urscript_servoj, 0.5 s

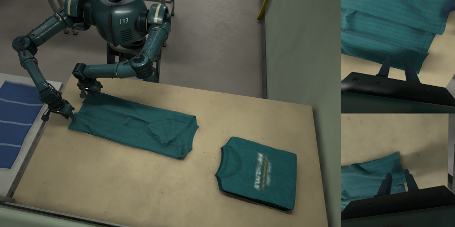R joints 83 37 -94 83 -91 77 51, 525 -172 849, 0 11 -99, -8 -99 -11, 35. L joints 96 0 -104 90 -85 81 84, 391 -63 889, 1 8 -100, -7 -99 -8, 35. Torso joints 362. Base. Camera 967 458 1934, -47 -9 -88, -20 98 1
servoj([1.4423, 0.6436, -1.6330, 1.4566, -1.5829, 1.3355, 0.8910]) # right
rq_move(175) # right
servoj([1.6753, 0.0083, -1.8107, 1.5694, -1.4764, 1.4087, 1.4629]) # left
rq_move(174) # left
set_torso([0.362])
set_base([0.000, 0.000, 0.0000])

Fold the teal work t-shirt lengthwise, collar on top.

servoj([1.4211, 0.6395, -1.6385, 1.4460, -1.5946, 1.3128, 0.8856]) # right
servoj([1.5733, -0.2780, -1.8637, 1.3043, -1.5078, 1.4058, 1.5105]) # left
